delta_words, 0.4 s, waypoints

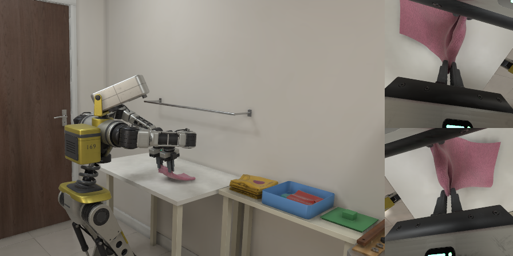R -104 567 1951, 10 99 10, 71 -15 69, 11. L -175 566 2026, 11 99 10, -72 15 -68, 8. Base. Camera 649, 1 16 99, 100 -4 0

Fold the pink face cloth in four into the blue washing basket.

R left 44 down 25 near 41 tipnear 7 tipleft 7 close 3 L left 43 down 26 near 42 tipnear 7 tipleft 7 close 1 B500500500
